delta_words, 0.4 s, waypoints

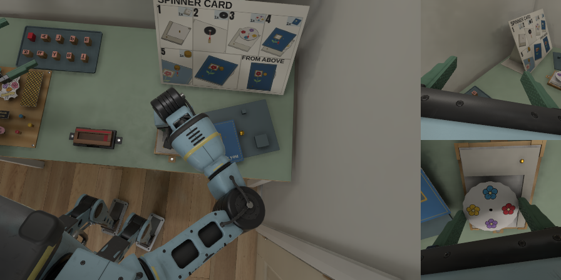R -102 907 241, 1 100 1, -99 1 -11, 90. L -489 672 395, 77 18 61, 55 28 -79, 110. Base. Camera 946, 0 98 21, 100 0 0

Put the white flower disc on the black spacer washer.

R down 8 tipaway 0 close 3 L right 0 B500500500
